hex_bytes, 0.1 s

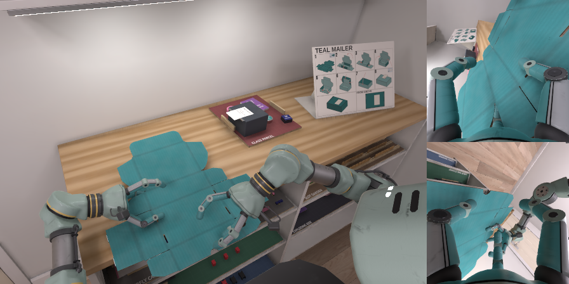R 20 596 402, -67 65 -35, -57 -76 -32, 85, tips 0 -50 146, 44 25 146, -44 25 146. L -144 610 515, 86 29 41, 22 52 -83, 85, tips 0 49 146, 44 -25 146, -46 -25 146. Base. Camera 650, 2 62 79, 100 -3 0

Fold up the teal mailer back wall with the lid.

8538227FC72774B84A67280080080080080080080080080081981080E7F47F08D966E80080080080080080080C8037FF800800800
